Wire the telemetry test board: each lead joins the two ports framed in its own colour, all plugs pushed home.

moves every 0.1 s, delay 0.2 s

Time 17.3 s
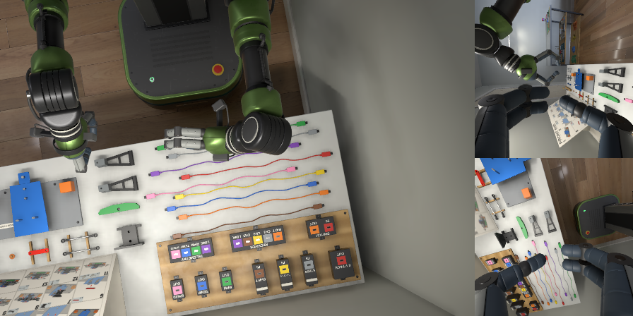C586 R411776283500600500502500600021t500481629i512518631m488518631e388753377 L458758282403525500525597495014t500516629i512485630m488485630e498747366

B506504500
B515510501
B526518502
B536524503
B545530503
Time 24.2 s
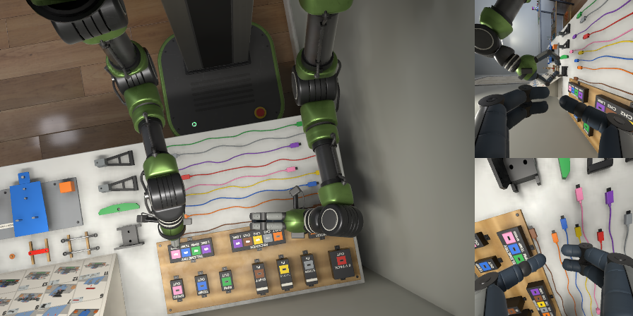C586 R457825238500600500499500600021t500481629i512518631m488518631e430803331 L504807238403525498525597496014t500516629i512485630m488485630e542796323

R500539503500501500500 L498504503
R500531502 L499502502
hold
R500505501500500500500
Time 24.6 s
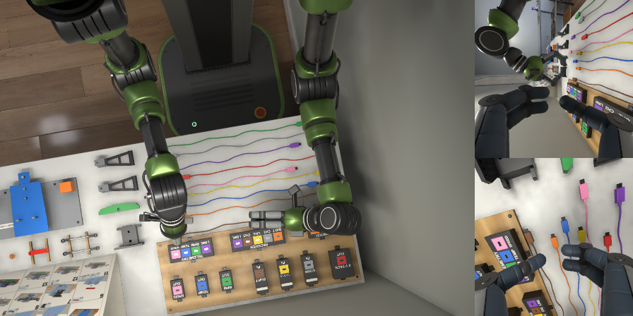C586 R457834238500600500499500600021t500481629i512518631m488518631e429803334 L503809239403525498525597496014t500516629i512485630m488485630e541797324

hold
hold
hold
hold
hold
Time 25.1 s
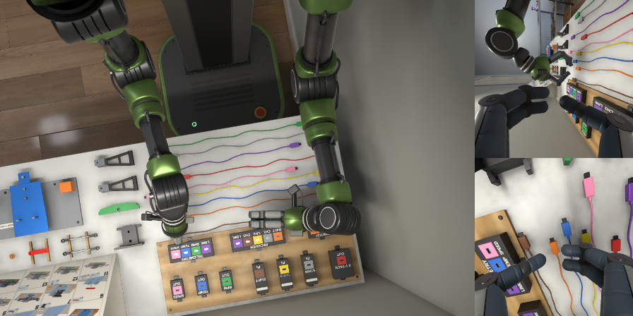C586 R457839238500600500500500600021t500481629i512518631m488518631e429803335 L503809239403525498525597496014t500516629i512485630m488485630e541797325

R500499500
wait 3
R501508501
R502517501
R502522501
R501522501
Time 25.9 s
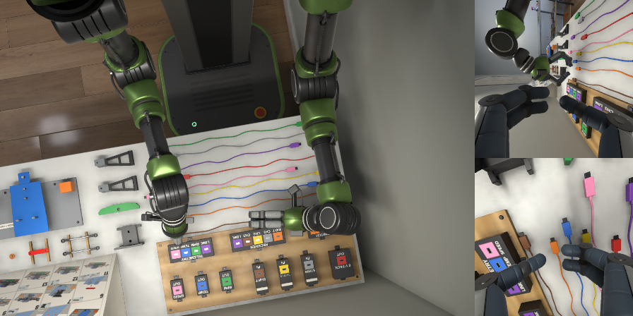C586 R457839238500600500500500600021t500481629i512518631m488518631e429803335 L503809239403525498525597496014t500516629i512485630m488485630e541797325

R500518501
R500514501
hold
R500504501
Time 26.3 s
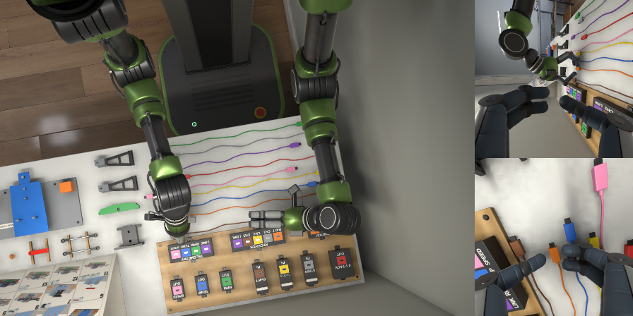C586 R457847238500600500500500600021t500481629i512518631m488518631e429803336 L503809239403525498525597496014t500516629i512485630m488485630e541797325

Rt500499501
Rt500503501i500496500m500496500
Ri500495500m500495500
Rt500503501
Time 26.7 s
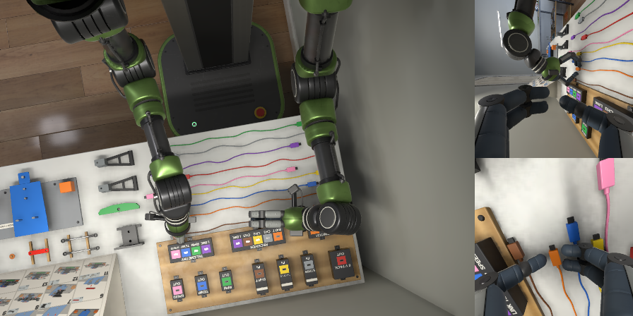C586 R457848238500600499500501600020t500482628i512518630m488518631e429803337 L503809239403525498525597496014t500516629i512485630m488485630e541797325

Rt500503501i500495500m500495500 L500499501
Rt500503501i500495500m500495500
Rt500501501i500495500m500495500
Ri500499500m500499500
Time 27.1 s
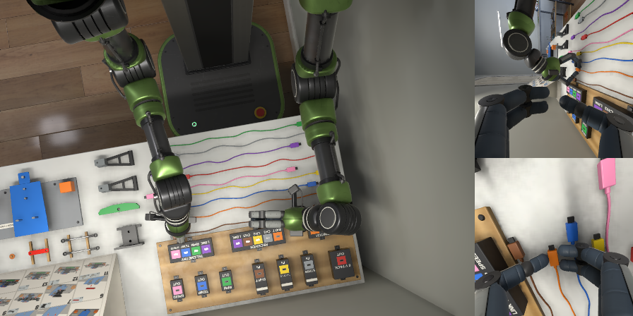C586 R458848238500600499500501600012t500485628i512514630m488514631e429803337 L503809239403525498525597496014t500516629i512485630m488485630e541797325

Rt500503499i500498498m500497498
Rt500505498i500496498m500496498
Ri500496498
Rt500505498m500496498
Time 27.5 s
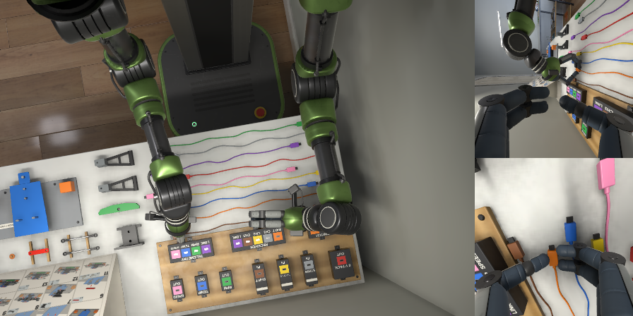C586 R458848238500600499500501600010t500485629i512512631m488512631e429803337 L503809239403525498525597496014t500516629i512485630m488485630e541797325

hold
hold
hold
R499500502
